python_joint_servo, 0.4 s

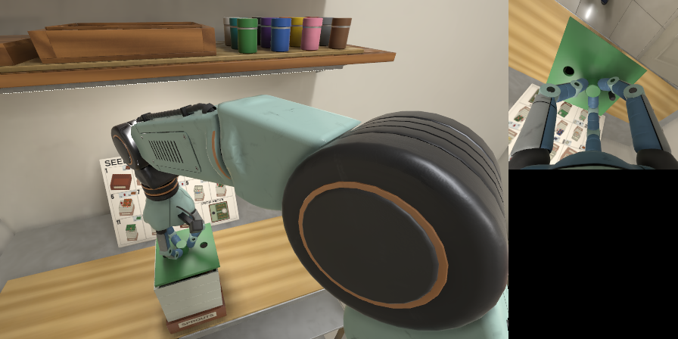R joints -32 16 84 -7 75 -59, 420 248 241, -3 -5 -100, -5 100 -5, 17, tips 0 -17 146, 14 8 146, -14 9 146. Torso joints 235. Base. Head -16 34. Camera 60 186 662, 80 -23 -56, -28 -96 0
arm.servo_j([-0.563, 0.284, 1.461, -0.119, 1.310, -1.031])
arm.gripper.move(0.017)
arm.move_thumb(0.000, -0.017, 0.146)
arm.move_index(0.014, 0.008, 0.146)
arm.move_middle(-0.014, 0.009, 0.146)
torso.move(0.235)
base.move(0.000, 0.000, 0.000)
head.move(-0.279, 0.595)

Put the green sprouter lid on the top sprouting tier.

arm.servo_j([-0.564, 0.293, 1.453, -0.119, 1.302, -1.030])
arm.gripper.move(0.002)
arm.move_thumb(0.000, 0.003, 0.135)
arm.move_index(-0.011, -0.007, 0.129)
arm.move_middle(0.011, -0.007, 0.128)
